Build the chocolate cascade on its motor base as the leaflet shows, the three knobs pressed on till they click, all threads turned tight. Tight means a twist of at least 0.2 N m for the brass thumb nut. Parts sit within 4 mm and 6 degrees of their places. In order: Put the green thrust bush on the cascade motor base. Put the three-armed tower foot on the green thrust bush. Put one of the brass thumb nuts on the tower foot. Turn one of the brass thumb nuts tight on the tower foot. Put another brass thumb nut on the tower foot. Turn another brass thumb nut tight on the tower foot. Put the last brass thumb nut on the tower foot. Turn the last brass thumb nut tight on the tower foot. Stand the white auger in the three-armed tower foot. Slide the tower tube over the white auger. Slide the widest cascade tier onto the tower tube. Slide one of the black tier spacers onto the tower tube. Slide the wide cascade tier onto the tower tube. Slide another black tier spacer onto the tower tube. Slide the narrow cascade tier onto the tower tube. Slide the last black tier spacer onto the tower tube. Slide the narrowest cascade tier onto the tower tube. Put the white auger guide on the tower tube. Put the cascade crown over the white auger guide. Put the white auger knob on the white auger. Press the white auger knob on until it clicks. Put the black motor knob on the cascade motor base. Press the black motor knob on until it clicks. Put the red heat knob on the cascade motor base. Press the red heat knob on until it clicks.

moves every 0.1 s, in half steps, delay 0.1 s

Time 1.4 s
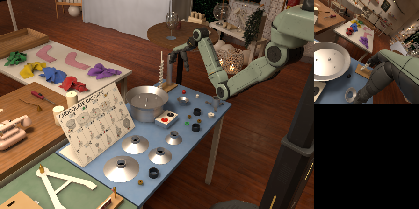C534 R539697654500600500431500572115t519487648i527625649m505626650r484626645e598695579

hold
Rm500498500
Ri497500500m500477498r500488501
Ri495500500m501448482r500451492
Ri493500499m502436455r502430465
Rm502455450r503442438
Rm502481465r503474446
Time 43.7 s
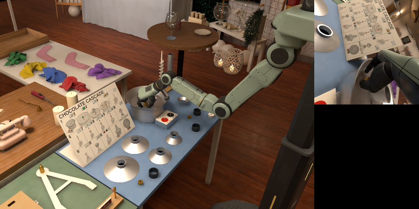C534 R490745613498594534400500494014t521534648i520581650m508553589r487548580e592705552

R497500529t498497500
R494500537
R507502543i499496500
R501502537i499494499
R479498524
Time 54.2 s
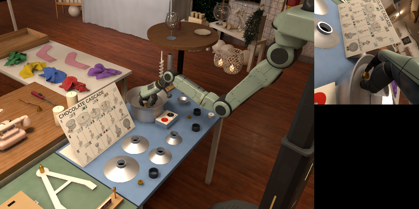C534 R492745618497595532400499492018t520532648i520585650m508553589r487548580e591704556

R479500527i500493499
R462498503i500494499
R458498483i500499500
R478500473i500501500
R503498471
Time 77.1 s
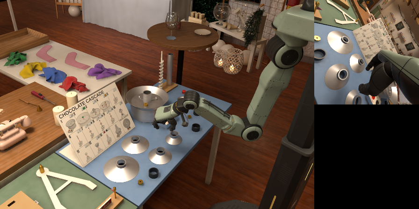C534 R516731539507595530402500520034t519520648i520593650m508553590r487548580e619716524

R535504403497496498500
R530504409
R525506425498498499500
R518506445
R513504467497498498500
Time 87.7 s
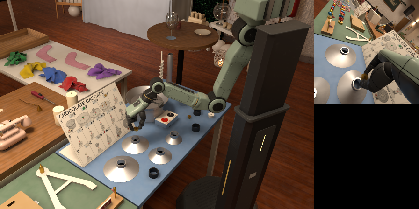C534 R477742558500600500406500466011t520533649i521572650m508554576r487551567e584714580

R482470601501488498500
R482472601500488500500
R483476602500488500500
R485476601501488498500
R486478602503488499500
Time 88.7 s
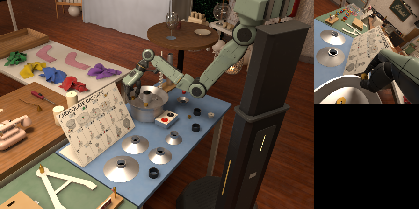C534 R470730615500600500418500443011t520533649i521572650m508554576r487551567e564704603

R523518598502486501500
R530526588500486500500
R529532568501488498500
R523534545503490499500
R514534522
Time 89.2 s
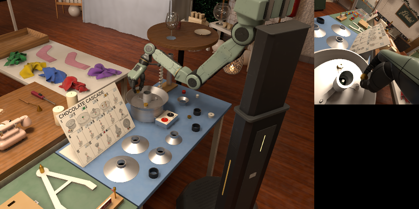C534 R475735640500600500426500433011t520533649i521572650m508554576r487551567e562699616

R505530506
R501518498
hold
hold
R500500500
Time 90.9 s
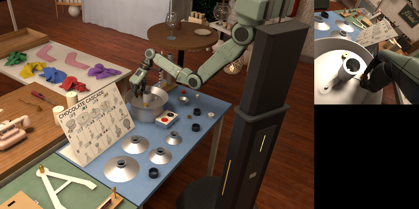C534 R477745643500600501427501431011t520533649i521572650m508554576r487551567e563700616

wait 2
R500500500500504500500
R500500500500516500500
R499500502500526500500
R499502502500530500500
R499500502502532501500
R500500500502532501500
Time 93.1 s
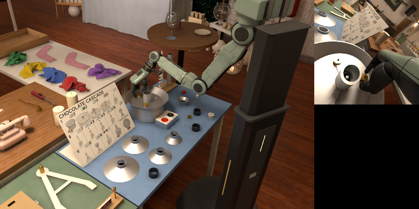C534 R477745643501600501408501460020t519527649i520580650m508552581r487550572e570705610

R501500503492494497500t500503500m499501505r500499506
R502502504484484492500t500503500m499501505r500499505
R501502506481478489500m500499504r500499503
R501502506480478491500m500500504
R509498494486486493500
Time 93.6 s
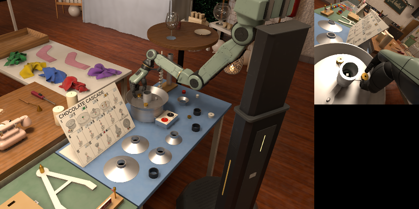C534 R477745644508599488415500447017t520531649i520581651m508552588r487548579e563699618

R519498479495494497500
R526498486
R528500509
R509500523
R484502523498500499500
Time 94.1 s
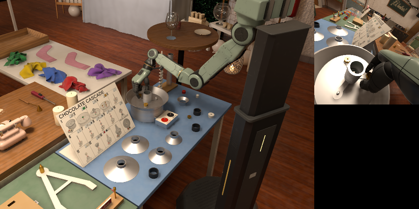C534 R483745643509599486417500445018t520531649i520583651m508553590r487548579e565701617

R477500530i499497499
R485500536
R481500528i500493498
R469500510
R467498485
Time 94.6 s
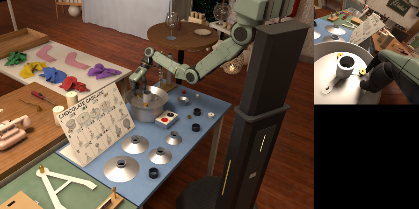C534 R476745649510598485417500445017t520531649i520580649m508553590r487548579e559694623

R471498468i500500501
R494500467i500501501
R519500476
R524502473t503503500
R516502465t506504500
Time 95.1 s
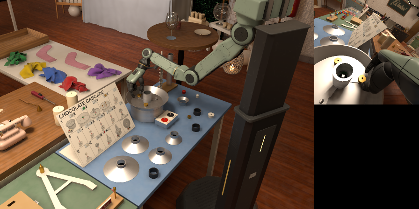C534 R475745643510599486417501445020t515528649i520581650m508553590r487548579e559696620

R519500472t507506499
R530502489t507509499
R534502514t504507499
R528500534t499501500
R508500534t498498500
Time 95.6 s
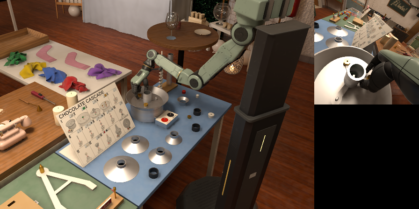C534 R482745642509599486417500445014t522534648i520581650m508553590r487548579e565701617

R483500525
R477500530i499497499
R485500536t499499500i499495499
R482500529
R470500511i500493498
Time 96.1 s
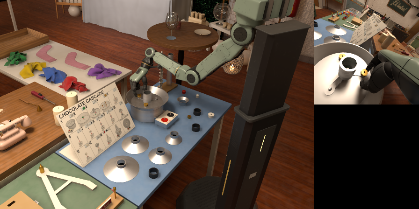C534 R479745648510598486417500444018t520531648i520585651m508553590r487548579e561697621

R465498484i500495499
R470498465i499500500
R494500467i500502501
R517500478
R522500474t504503500
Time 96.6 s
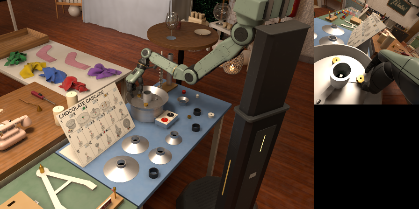C534 R474745643510599486417501445020t515528649i520581650m508553590r487548579e559696620

R516502465t506504500
R519502472t507506500
R531502487t506509500
R534500514t503507499
R528500534t499500500
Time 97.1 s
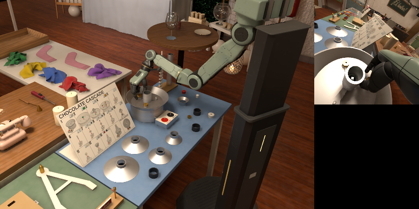C534 R480745639510599486417500445015t521533649i520581650m508553590r487548579e564701616

R508500534
R484500523
R478500529i499496499
R484500538t499499500
R481500531i499493499
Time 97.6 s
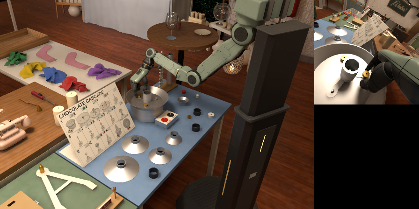C534 R479745646510598486417500444018t520532649i520586651m508553590r487548579e562698620

R470500511
R465498484i500495499
R470498465i500501500
R492500466
R519500476
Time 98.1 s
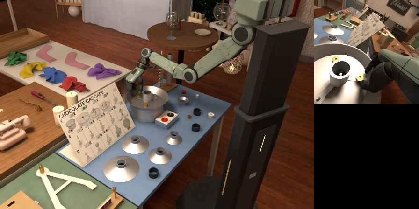C534 R473745644510599486417501445019t516528649i520580650m508553590r487548579e558695621

R522502474
R516502465t506504500
R519500472t507506499
R531502487t507509499
R534502514t504507499
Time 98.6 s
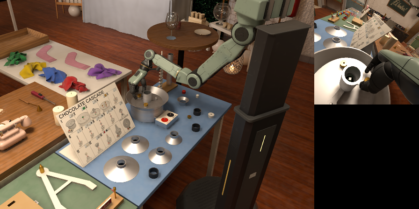C534 R479745638510599486417500445016t521532648i520581650m508553590r487548579e564700616

R528500534t500501500
R508500534t498498500
R484500523
R477500530
R484500538i499495499
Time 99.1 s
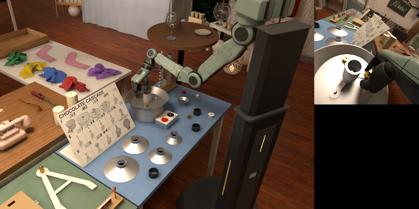C534 R480745645510598486417500444018t520532648i521586651m508553590r487548579e562698620

R481500531i499494499
R470500511i500493498
R465498484i500496499
R470498465i499500500
R494500467i500502501
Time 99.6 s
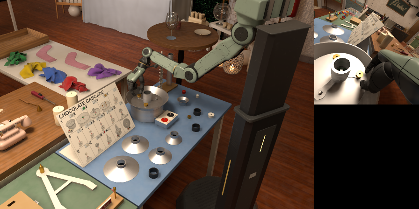C534 R473745645510598486417500445016t520531648i520580650m508553590r487548579e557694622

R519500476
R524502473
R515502464t506503500
R503502471t507506500
R497502483t506509500
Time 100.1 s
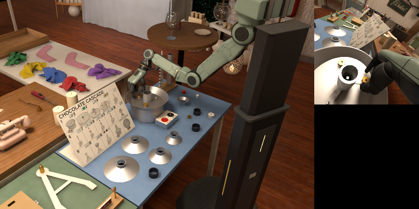C534 R476745640510599486417500445023t518524649i520582650m508553590r487548579e561698617

Rt503510499
Rt501510499
Rt499509499
Rt498509499
Rt497508498
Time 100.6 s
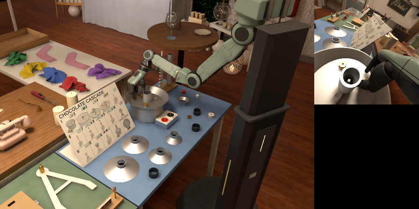C534 R476745638510599486417500445017t524531650i520582650m508553590r487548579e562699616

Rt496507498
Rt495506498
R498498503t494506498
R512498503501496503500t494505498
R530496509501492503500t493505498
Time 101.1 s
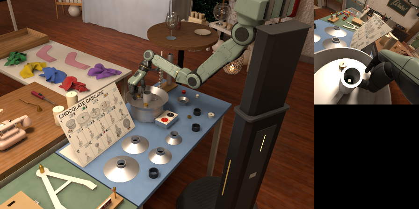C534 R477746638510599486417500445015t523533649i520582650m508553590r487548579e562699616

R536496522t494502499
R528498534t498498500
R505500532t502495502
R481500524t503495502
R478500529i499497499
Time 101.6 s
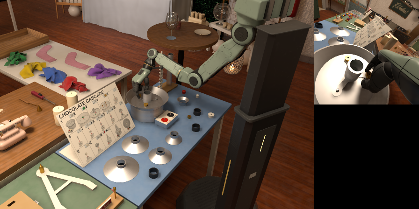C534 R481745644509599486419499442017t518533649i521585651m508553590r487548579e563698619

R485500536t501498500i499495499
R481500528i499493499
R470498509i500492499
R466498482i500495499
R472500466i500500499
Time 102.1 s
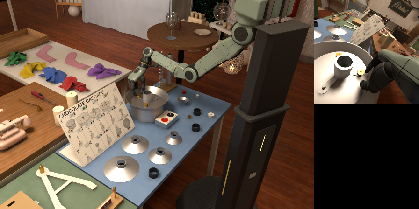C534 R474745648509599486419500442016t519531649i520579650m508553590r487548579e557693623

R495502468i500502500
R520500477
R525500474
R515502467t506503500
R521502473t507506500
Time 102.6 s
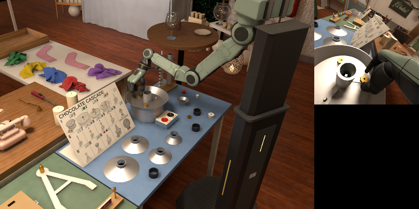C534 R476745641509599487419500442022t515526649i520581650m508553590r487548579e560697619

R531502490t506509499
R533500515
R528500534t499500500
R506500533
R481500524t498498500
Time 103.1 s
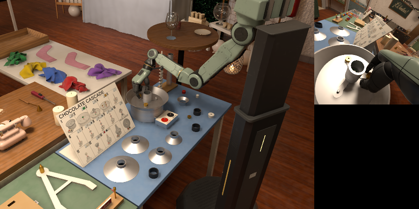C534 R483745643509599486419499442017t521532649i521584650m508553590r487548579e564700618

R475500529t499499500
R484500538i499495499
R482500529i499493499
R470498509
R466498482i500495499
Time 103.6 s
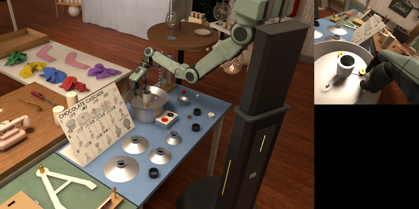C534 R476745649509599486419499442016t520531649i520580650m508553590r487548579e558694624

R470500465i499500500
R494502467i500502500
R519500476
R525500474
R518502466t506503500
